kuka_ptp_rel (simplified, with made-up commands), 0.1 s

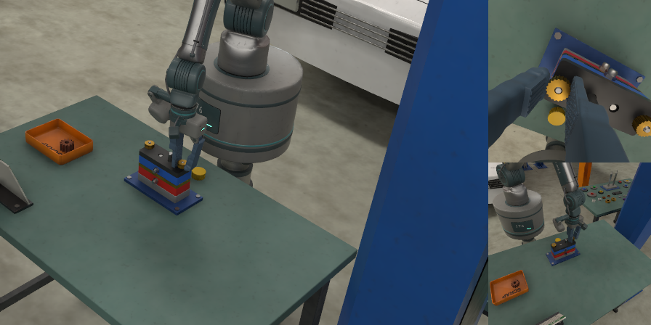R joints -33 34 113 0 33 -169, 448 272 121, 0 0 -100, 37 -93 0, 24. Torso joints 244. Base. Camera 1369 1477 1170, -57 -60 -56, -77 62 12

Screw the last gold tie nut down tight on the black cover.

PTP_REL {A1 -0.13, A2 -0.04, A3 0.35, A4 0.06, A5 -0.30, A6 8.77}
GRIP(0.0)
